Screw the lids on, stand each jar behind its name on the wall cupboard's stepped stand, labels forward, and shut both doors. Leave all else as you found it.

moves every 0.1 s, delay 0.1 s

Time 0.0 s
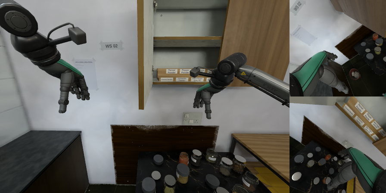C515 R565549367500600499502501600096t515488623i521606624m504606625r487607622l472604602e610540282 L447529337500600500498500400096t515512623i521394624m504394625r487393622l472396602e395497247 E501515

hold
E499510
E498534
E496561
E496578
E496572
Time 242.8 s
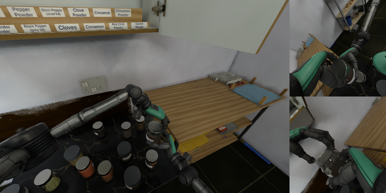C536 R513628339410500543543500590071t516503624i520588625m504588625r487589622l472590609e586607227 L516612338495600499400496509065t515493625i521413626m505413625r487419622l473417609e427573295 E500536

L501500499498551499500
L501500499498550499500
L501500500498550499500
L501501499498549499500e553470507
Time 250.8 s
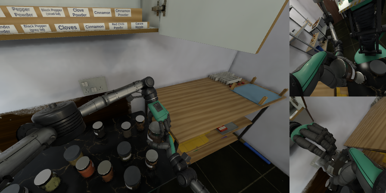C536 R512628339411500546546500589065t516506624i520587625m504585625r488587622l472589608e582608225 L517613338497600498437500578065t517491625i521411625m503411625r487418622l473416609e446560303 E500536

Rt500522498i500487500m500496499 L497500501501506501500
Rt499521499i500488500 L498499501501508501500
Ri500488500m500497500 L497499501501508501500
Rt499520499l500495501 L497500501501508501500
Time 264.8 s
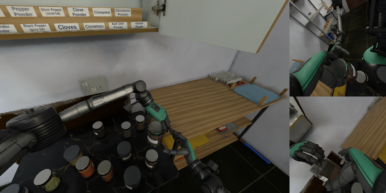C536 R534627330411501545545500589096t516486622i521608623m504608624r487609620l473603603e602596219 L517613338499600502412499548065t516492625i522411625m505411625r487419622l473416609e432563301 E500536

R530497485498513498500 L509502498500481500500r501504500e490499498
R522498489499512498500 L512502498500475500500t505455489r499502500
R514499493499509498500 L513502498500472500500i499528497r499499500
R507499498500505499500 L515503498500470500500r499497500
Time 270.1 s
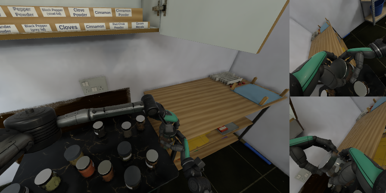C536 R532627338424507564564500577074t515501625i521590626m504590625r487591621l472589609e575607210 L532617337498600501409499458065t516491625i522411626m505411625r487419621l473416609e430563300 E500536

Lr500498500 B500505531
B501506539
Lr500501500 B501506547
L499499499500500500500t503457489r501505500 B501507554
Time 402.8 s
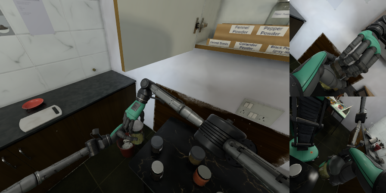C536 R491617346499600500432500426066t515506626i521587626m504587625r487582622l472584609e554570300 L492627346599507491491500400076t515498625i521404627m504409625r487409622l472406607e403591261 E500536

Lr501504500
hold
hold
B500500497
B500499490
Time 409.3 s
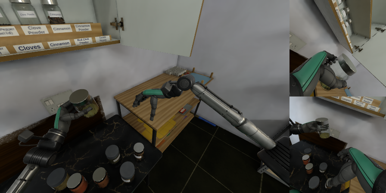C536 R500589344463591483432486572090t515494625i521599626m504599626r487600622l472599605e595576285 L434576347570484569571521433076t516498625i520403627m504409625r487409622l472407608e410601216 E500536

R508524489497534515500 L450452491504478497500
R511527489499532519500 L450452490503478497500e534517513
R516530489500528523500 L451452488503478496500e530515521
R522532489501523526500 L451452487503479496500t502452491i500515502r501506500e525513529
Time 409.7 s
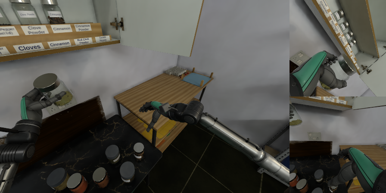C536 R503598340439579503477478595090t515494625i521599626m504599626r487600622l472599605e603585268 L412557344545479587589521458076t516498625i520403627m504409625r487409622l472407608e424607216 E500536

R528532490500518529500 L451452485502479496500e518510536
R534532492497514532500 L452452484502480496500e507506540
R539529495494509532500 L452451482501480496500e491500538
R542524498491506531500 L452451481501480496500e485496543
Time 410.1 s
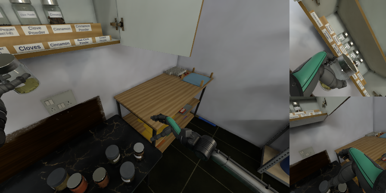C536 R514609337414548519510478597090t515494625i521599626m504599626r487600622l472599605e607593242 L391537338518476595597517486076t516498625i520403627m504409625r487409622l472407608e430611229 E500536

R539516501490503526500 L452451479500481495500
R533512501490501520500 L453453478500482495500
R523506501493500513500 L453453476499483495500
R513503500495500508500 L452454474499484495500e463473536
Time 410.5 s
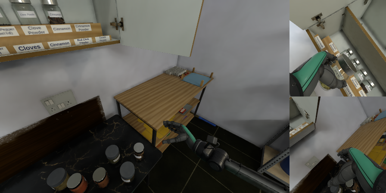C536 R528615336404519518518496598090t515494625i521599626m504599626r487600622l472599605e617581241 L371518329492476597599511511076t516497625i520403627m504409625r487409622l472407608e421607245 E500536

R505500500 L451454472499485495500e458467530
L451455472498486495500e458462525
L450457476497487495500e459459519
L450460482498489496500e462458513
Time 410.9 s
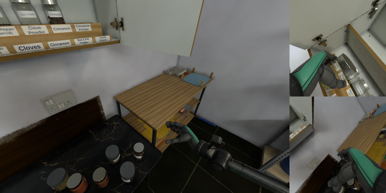C536 R531615337403515518518500598090t515494625i521599626m504599626r487600622l472599605e620577243 L352503320473480594596506528076t516497625i520403627m504409625r487409622l472407608e405595258 E500536

L451467493498491497500e469461508
L453475503498494497500e475465506
L456483516499496498500e482470505
L460491525t501452491i500514502m501513499r500506500e487476505
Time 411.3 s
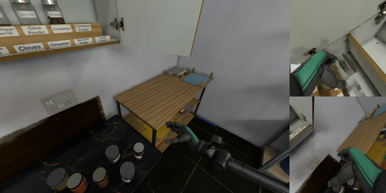C536 R531615337403515518518500598090t515494625i521599626m504599626r487600622l472599605e620577243 L329488317460485591591503540076t516497625i520403627m504409625r488409622l472407608e391578262 E500536

L465496529500498500500e491480505
L471499528e493483505
L479499522
L487499515
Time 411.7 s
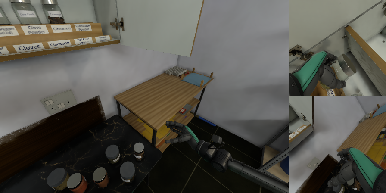C536 R531615337403515518518500598090t515494625i521599626m504599626r487600622l472599605e620577243 L315487328458486590591503542076t514497625i520403627m504409626r487408622l472407608e387569263 E500536

L494499508
L499499503
Lt504452491m500514499r501508500
hold
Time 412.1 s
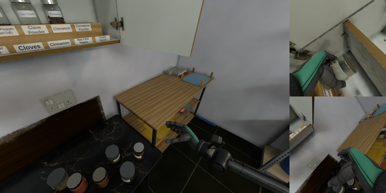C536 R531615337403515518518500598090t515494625i521599626m504599626r487600622l472599605e620577243 L313487331458486590591503542076t514497625i520403627m504409626r487408622l472407608e386567265 E500536

hold
hold
R501500499 L501499501
L502499501t505452491r500507501
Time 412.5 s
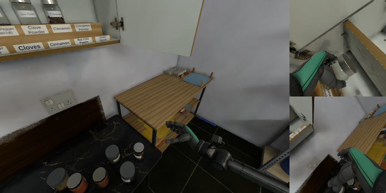C536 R531615337403515518518500598090t515494625i521599626m504599626r487600622l472599605e620577243 L313487331458486590591503542076t514497625i520403627m503409626r487408622l472407608e386567265 E500536

hold
hold
hold
L499500505501501500500
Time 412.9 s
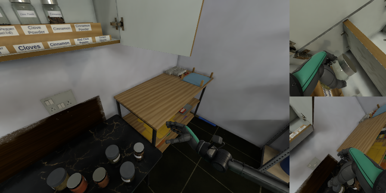C536 R531615336403515518518500598090t515494625i521599626m504599626r487600622l472599605e620577243 L313487331458486590591503542076t515497625i520403627m503409626r487409622l472407608e386567265 E500536

L497501512
L493502522502501499500
L490502530502501499500
L487501535
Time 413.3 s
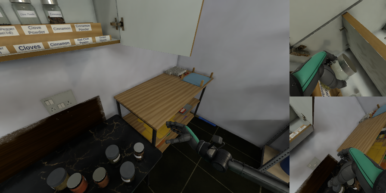C536 R531615336403515518518500598090t515494625i521599626m504599626r487600622l472599605e620577243 L311488338460484590591501541076t515497625i520403627m503409626r487409622l472407608e387565267 E500536

L485500537501500500500
L484500536
L485502534499500499500
L488504528496500498500
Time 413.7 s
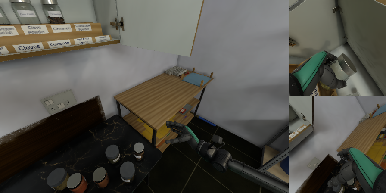C536 R531615336403515518518500598090t515494625i521599626m504599626r487600622l472599605e620577243 L305488353460484590591501541076t515497625i520403627m503409626r487409622l472407608e389557275 E500536

L491506522493500496500
L494509515490500495500
L497511510488500495500
L498509505490500496500
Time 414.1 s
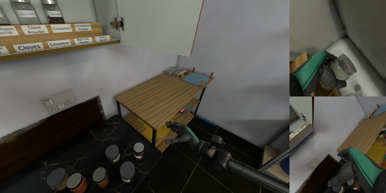C536 R531615336403515518518500598090t515494625i521599626m504599626r487600622l472599605e620577242 L301492361459496591591500541076t515497625i520403627m503409626r487409622l472407608e391547280 E500536

L499505503493500497500t502452491i500513502r501506500
L500502501496500498500
hold
hold
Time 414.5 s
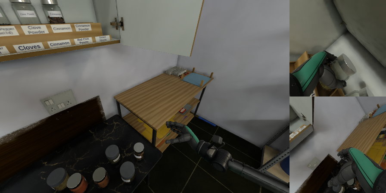C536 R531615336403515518518500598090t515494625i521599626m504599626r487600622l472599605e620577243 L300495363459506591591501541076t515497625i520403627m503409626r487409622l472407608e391543281 E500536

hold
hold
hold
hold
L500499499
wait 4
L501501499
L501502499
L501504500e496503495
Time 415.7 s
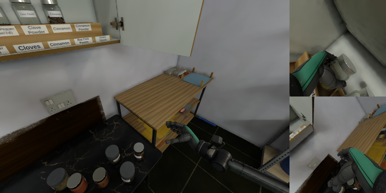C536 R531615336403515518518500598090t515494625i521599626m504599626r487600622l472599605e620577243 L300495363459506591591501541076t515497625i520403627m504409626r487408622l472407608e391544281 E500536

L500499500e500499499
Le502498502
hold
hold
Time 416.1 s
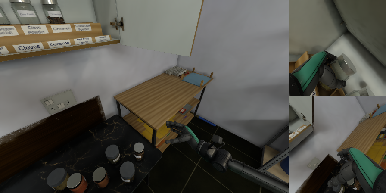C536 R531615336403515518518500598090t515494625i521599626m504599626r487600622l472599605e620577243 L300495363459506591591501541076t515497625i520403627m504409626r487408622l472407608e391544281 E500536

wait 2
L501499500t502467497i500509501m501509499r500504500
L501499499t500492500i500502500m500502500r500501500
Lt500501500i500499500m500499500r500499500l500499500
Lt500501500i500498499m500498500r500498500l500498499
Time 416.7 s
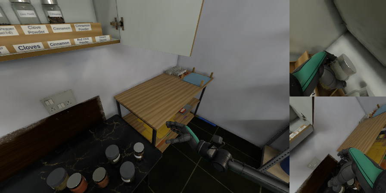C536 R531615336403515518518500598090t515494625i521599626m504599626r487600622l472599605e620577243 L300495363459506591591501541077t514499624i520403627m504408626r487408622l472407608e391544281 E500536

Lt501500500i500497499m500498500r500497500
L501499498t501500501i500496499m500497500r500497500l500496499
L502499494t501502501i500493498m500496500r500496500l499495498
L505499489
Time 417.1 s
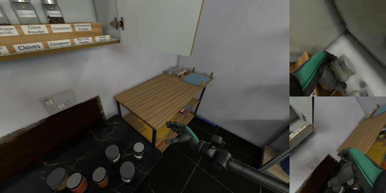C536 R531615336403515518518500598090t515494625i521599626m504599626r487600622l472599605e620577243 L301495363459506591591501541082t514502624i520402627m504406626r487405622l473406608e391544281 E500536

L509498481i500499499
L514498474t500501500m500498500r500498500l500498499
L520498465t500503500i501500500m500497500r500497500l500497499
L526499459
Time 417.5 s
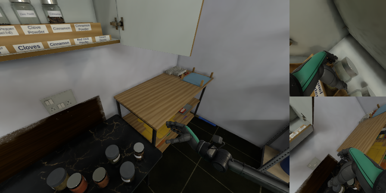C536 R531615336403515518518500598090t515494625i521599626m504599626r487600622l472599605e620577243 L304495355459506591591500541087t515504625i520401626m504403626r487402622l472402606e389551277 E500536

L532500455
L537502454i500498500
L541505454499501500500i500500499
L543509457498501500500
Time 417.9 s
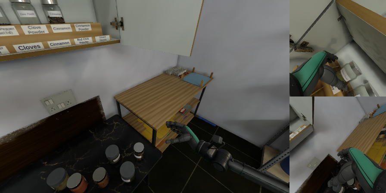C536 R531615336403515518518500598090t515494625i521599626m504599626r487600622l472599605e620577243 L316495337459506591591500541091t515506625i521399626m504400626r487400622l472400605e388565269 E500536

L543517464495501499500
L542526473492501499500e512529488
L541537485489501498500e513529486
L540546495486502497500e515529485
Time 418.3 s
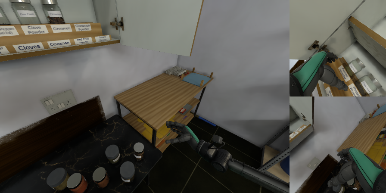C536 R531615336403515518518500598090t515494625i521599626m504599626r487600622l472599605e620577243 L334502322460511591592502540091t515506625i521400625m504400626r487400622l472400604e392578264 E500536

L538553503484502497500e517529485
L536557509483503497500e518527483
L534559512483503497500e517525482
L533559513483504497500e517522480
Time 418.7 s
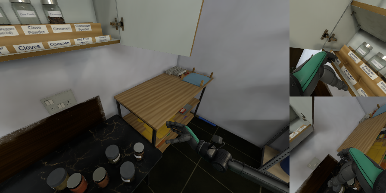C536 R531615336403515518518500598090t515494625i521599626m504599626r487600622l472599605e620577243 L350523321463531588593507537091t515506625i521400625m504400626r487400622l472400604e399590257 E500536

L532560512483504497500e516520479
L531560511483504497500e515517479
L531560510483504497500e514515478
L531560510483505497500e513513479
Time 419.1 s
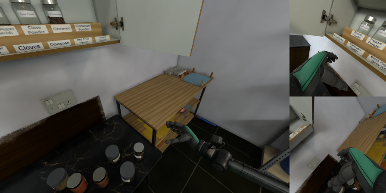C536 R531615336403515518518500598090t515494625i521599626m504599626r487600622l472599605e620577243 L363548326468552579595512530091t515506625i521400625m504400626r487400622l472400604e406598248 E500536

L532559509484505497500e513511479
L532560507484505497500e513510479
L532559505485506497500e512508479
L532560504485506497500e511507480
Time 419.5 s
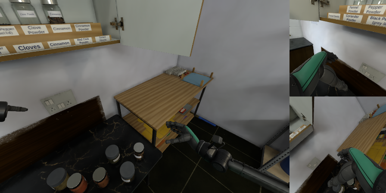C536 R531615336403515518518500598090t515494625i521599626m504599626r487600622l472599605e620577243 L377574328475570567597514521091t515506625i521400625m504400626r487400622l472400604e411603239 E500536

L533560502485506498500e511506483
L533560501485506498500e510505485
L533560501486507497500e510505487
L532560500486507497500e510504490
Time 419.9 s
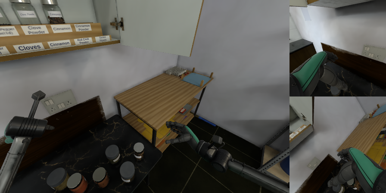C536 R531615336403515518518500598090t515494625i521599626m504599626r487600622l472599605e620577243 L391600329483583553598515510091t515506625i521400625m504400626r487400622l472400604e416606232 E500536

L532560498486507497500e511504492
L533559498487507497500e511504495
L533560497487507498500e511504497
L533560496487507498500e512504500
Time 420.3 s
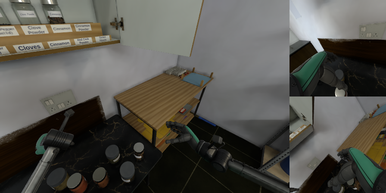C536 R531615336403515518518500598090t515494625i521599626m504599626r487600622l472599605e620577243 L405625328490593537599511497091t515506625i521400625m504400626r487400622l472400604e420608228 E500536

L533560496487507498500e513504502
L534560495487506497500e514505505
L534560495488507497500
L533559494488507497500
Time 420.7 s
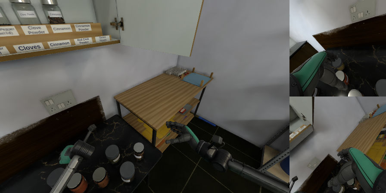C536 R531615336403515518518500598090t515494625i521599626m504599626r487600622l472599605e620577243 L419651325495598519599507486091t515506625i521400625m504400626r487400622l472400604e425610229 E500536

L530553494490507498500
L526546495491506498500
L519533496493504499500
L512522497496502499500
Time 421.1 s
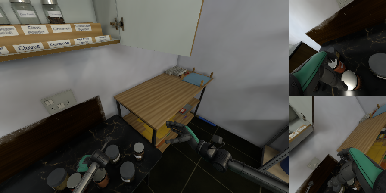C536 R531615336403515518518500598090t515494625i521599626m504599626r487600622l472599605e620577243 L432673322499600504597502476091t515506625i521400625m504400626r487400622l472400604e432612233 E500536

L506510499498501499500
hold
hold
hold
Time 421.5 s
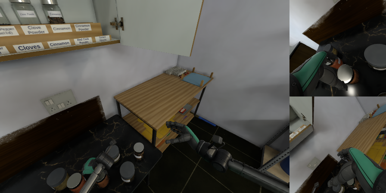C536 R531615336403515518518500598090t515494625i521599626m504599626r487600622l472599605e620577243 L436679322500600500596500473091t515506625i521400625m504400626r487400622l472400604e435612235 E500536

hold
L500500500
L499500500
hold
L499500499
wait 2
